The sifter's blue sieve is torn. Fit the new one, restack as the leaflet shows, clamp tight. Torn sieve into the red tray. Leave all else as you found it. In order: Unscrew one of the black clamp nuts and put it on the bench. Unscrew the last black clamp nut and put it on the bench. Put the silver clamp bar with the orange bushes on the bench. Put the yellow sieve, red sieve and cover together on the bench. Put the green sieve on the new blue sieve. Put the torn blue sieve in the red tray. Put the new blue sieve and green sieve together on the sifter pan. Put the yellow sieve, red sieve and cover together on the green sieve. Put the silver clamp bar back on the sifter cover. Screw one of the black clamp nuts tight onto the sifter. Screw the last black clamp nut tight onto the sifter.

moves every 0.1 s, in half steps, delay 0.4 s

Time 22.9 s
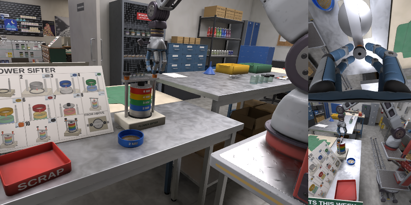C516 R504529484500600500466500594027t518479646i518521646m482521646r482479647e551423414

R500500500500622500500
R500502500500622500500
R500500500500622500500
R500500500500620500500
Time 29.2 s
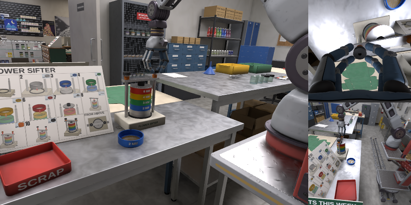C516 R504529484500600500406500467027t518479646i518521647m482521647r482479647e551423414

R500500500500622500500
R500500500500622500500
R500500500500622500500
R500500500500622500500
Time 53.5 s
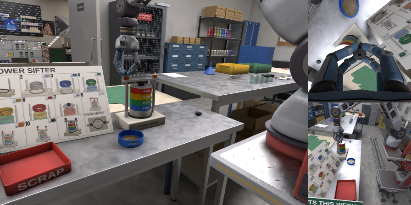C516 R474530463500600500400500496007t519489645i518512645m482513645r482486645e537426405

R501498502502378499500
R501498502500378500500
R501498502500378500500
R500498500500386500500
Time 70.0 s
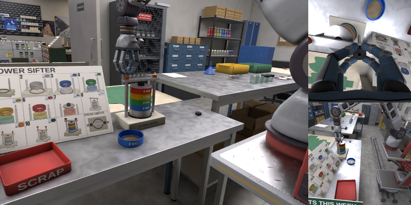C516 R474529463500600499440499420005t519490645i518511645m482513646r482487646e537425405

R501498502502428499500
R501498502502472499500
hold
hold
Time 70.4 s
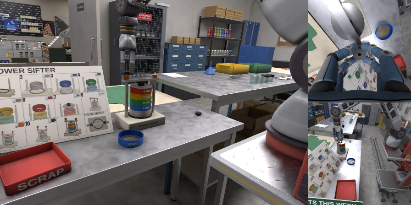C516 R474529463500600500525500403005t519490645i518511645m482513646r482487646e537426405

R500498500500502500500r500515494
Rt499503498i500493496m500492496r500509496
Rt499495500i500502499m500501499r500500499
R501498502500502500500t499490501i500509501m500507501r500493500
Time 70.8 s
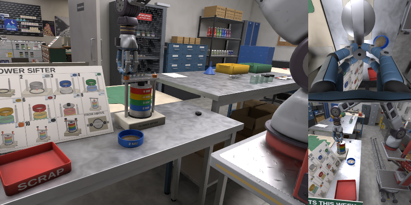C516 R474529463500600500556500417005t519490645i518511645m482513646r482487646e537426405

Rt499490502i500510502m500507502r500492501
R502498499500510500500t500491502i500510502m500507502r500492501
R502500499500550500500t500497501i500504501m500503501r500496501
R500500500500594500500m500501500r500499500
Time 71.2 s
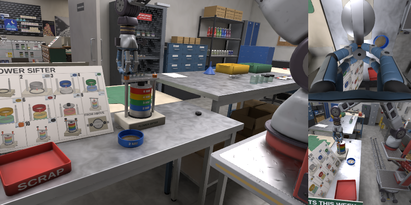C516 R474529463500600500555500416009t519488645i518512645m482515645r482486646e537426405

R500500500500616500500
R499500498500622500500
R500500500500622500500
R500500500500622500500
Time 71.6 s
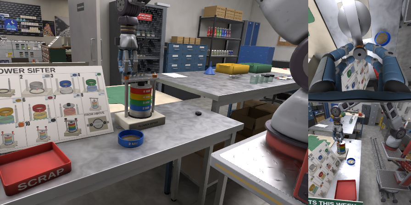C516 R474529463500600500532500405028t518478647i518522647m482522647r482478647e537425405

R500500500500622500500
R500500500500622500500
R500500500500622500500
R500500500500622500500
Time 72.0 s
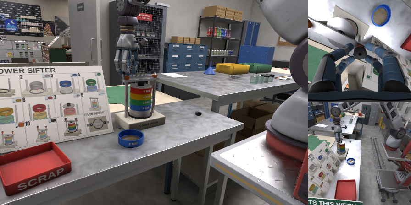C516 R474529463500600500457500410027t518478647i518521647m482521647r482478647e537425405

R500500500500620500500
R500500500501620502500
R500500500501622502500
R500500500500622500500
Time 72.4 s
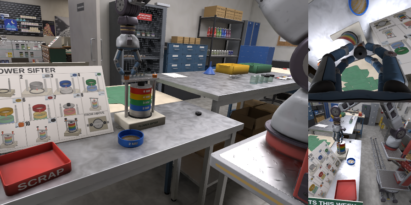C516 R474529463500600500401500489027t518478647i518521647m482521647r482479647e537425405

R500502500500622500500
R500500500500622500500
R500500500500622500500
R500500500500622500500
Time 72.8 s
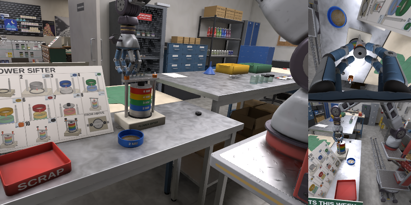C516 R474529463500600500429500570027t518478647i518521647m482521647r482479647e537425405

R500500500500622500500
R500500500500622500500
R500500500500620500500
R500500500500620500500
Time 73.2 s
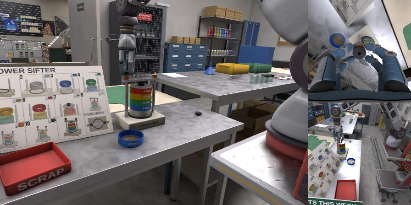C516 R474529463500600500511500599027t518478647i518521647m482521647r482479647e537425405

R500500500500622500500
R500500500500622500500
R500500500502622499500
R500500500502614499500
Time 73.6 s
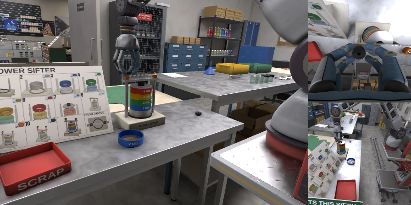C516 R474529463500600500584500554027t518478647i518521647m482521647r482479647e537426405

R499500498500572500500
hold
R500500500500504500500
hold
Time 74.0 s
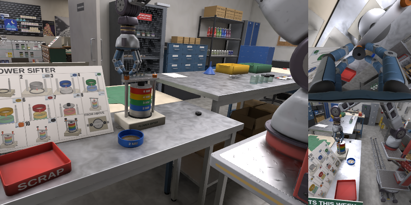C516 R474529463500600500595500468027t518478647i518521647m482521647r482479647e537425405

hold
Rt500503500i500498500m500497500r500502500
Rt500506500i500494500m500494500r500505500
Rt500506500
R500500500500490500500t500506500i500494500m500494500r500505500
R500500500500450500500t500504500i500495500m500495500r500505500
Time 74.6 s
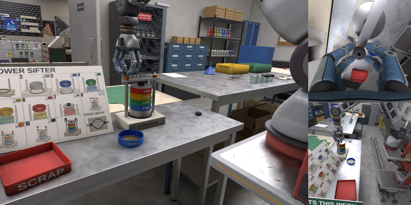C516 R474529463500600500586500449027t518478647i518521647m482521647r482479647e537425405

R500500500500406500500t500502499i500498499m500498499r500501499
R500500500500382500500t500505497i500493497m500493497r500507497
R500500500500378500500t500509496i500489495m500487495r500513495
R500498500500378500500t500511495i500486493m500485493r500517493
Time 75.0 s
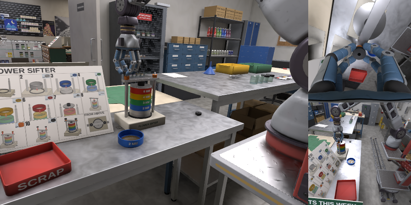C516 R474529463500600500589500455014t518485647i518515647m482515647r482483647e537425405

R500498500500378500500
R502498499500378500500i500487494m500485493r500515494
R501496498500378500500t499509496
R501496498500378500500
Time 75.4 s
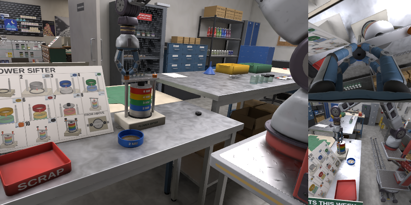C516 R474529463500600500593500537008t519488646i518511645m482512646r482485646e537425405

R502498499500378500500
R502498499500378500500
R504496499500378500500
R504496499500378500500
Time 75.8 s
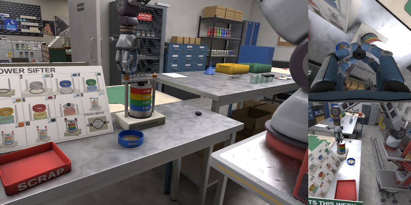C516 R474529463500600500529500596006t520489645i518511645m482512646r482486646e537425405

R504498499499378498500
R504498501499378498500
R502496501500378500500
R502496501500378500500
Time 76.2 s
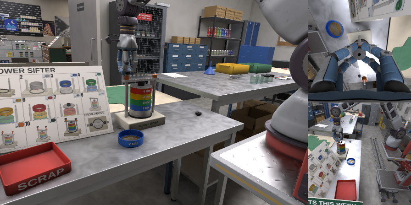C516 R474529463499600500443500582006t520489645i518511645m482512646r482486646e537425405

R502496501500378500500
R502498501500378500500
R503496503500378500500
R503496503500378500500
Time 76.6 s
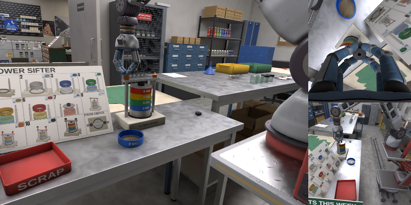C516 R474529463500600500402500518006t520490645i518511645m482512646r482486646e537425405

R502498501502380499500
R502496501502380499500
R501496502500378500500
R501498502500378500500
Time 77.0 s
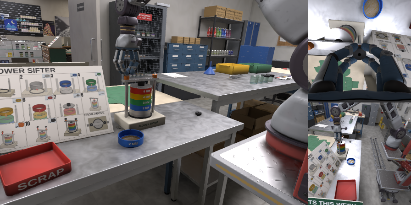C516 R474529463500600500424500435006t520490645i518511645m482512646r482486646e537425405

R501496502500386500500
R501496502500428500500
R501498502500472500500
hold
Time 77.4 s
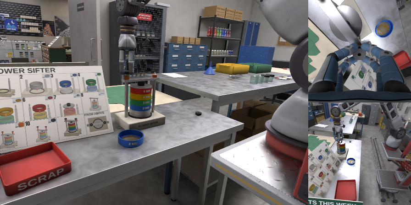C516 R474529463500600500514500401005t520490645i518511645m482512646r482486646e537425405

hold
Ri500488495m500485494r500514494
Rt499503498i500493497m500491496r500509496
Rt499495500i500502500m500501499r500500499
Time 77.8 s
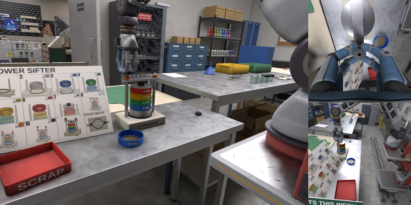C516 R474529463500600499555500417005t520490645i518511645m482512646r482486646e537425405

Rt499490501i500509501m500508500r500494500
R500498500502502499500t499490502i500510502m500508501r500493501
R500498500500510500500t499492501i500509501m500508501r500493501
R500500500500546500500t500497501i500504501m500504501r500496501
R500502500500586500500i500501500m500501500r500499500
R499500498500608500500t500501500
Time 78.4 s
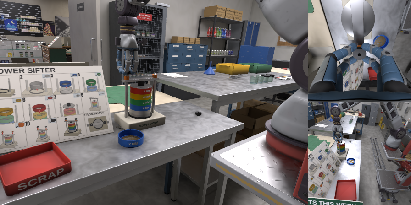C516 R474529463500600500555500416013t519485645i518514645m482515646r482484646e537425405

R500500500500612500500
R500500500500612500500
R500500500500612500500
R500500500500612500500
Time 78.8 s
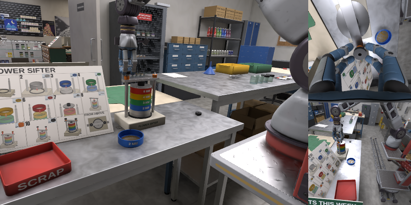C516 R474529463500600500525500403028t518478647i518522647m482522647r482478647e537425405

R500500500500610500500
R500500500500610500500
R500500500500612500500
R500500500500612500500
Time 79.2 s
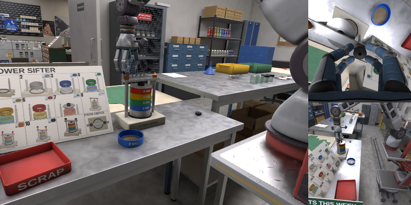C516 R474529463500600500446500416027t518479647i518522647m482522647r482479646e537425405

R500500500500612500500
R500500500501612502500
R500500500501612502500
R502500499500612500500
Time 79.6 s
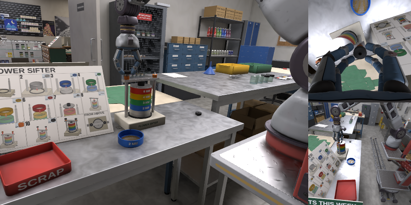C516 R474528463500600500402500482027t518479647i518522647m482522647r482479646e537425405

R500500500500610500500
R500500500500610500500
R500500500500612500500
R500500500500612500500
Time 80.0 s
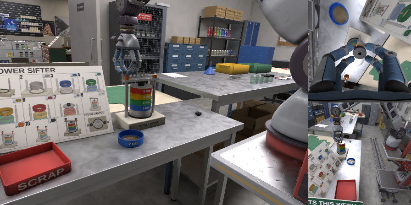C516 R474528463500600500420500560027t518479647i518522647m482522647r482479646e537425405

R500500500500612500500
R500500500500612500500
R500500500500612500500
R500500500500612500500
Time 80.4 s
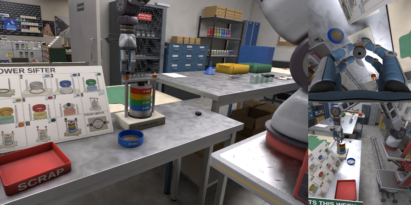C516 R474529463500600500490500599027t518479647i518522647m482522647r482479646e537425405

R500500500500604500500
R500500500500566500500
hold
hold
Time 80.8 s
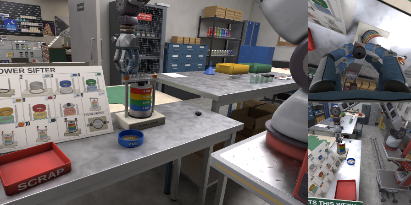C516 R474528463500600500566500575027t518479647i518522647m482522647r482479646e537425405

hold
Rt500504500i500496500m500496500r500503500
Rt500505500i500495500m500495500r500504500
Rt500505500i500495500m500495500r500504500
